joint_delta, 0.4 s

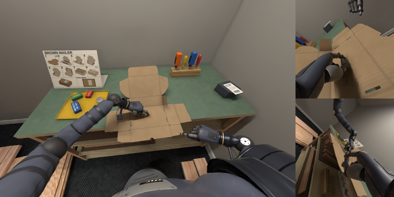R joints -36 12 42 120 99 -82 -95, 279 -310 903, 47 31 -83, 37 78 50, 0, tips 33 78 94, 29 109 122, 6 40 64, -10 38 58, -22 37 54. L joints 47 19 -63 84 79 -60 -45, 492 -48 884, 1 -12 -99, 2 99 -12, 0, tips 33 -78 94, 28 -108 122, 6 -40 64, -10 -38 59, -22 -38 55. Torso joints 765. Base. Head -13 49. Camera 124 -19 1474, 64 -15 -75, -23 -97 0

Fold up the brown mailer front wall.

R361404337540493733262500t500500501i500500500m500500500r500500500l500500500 L509490483475495477480500t500500500i501527505m500500500r500500500l500500500 B500500500 E500500
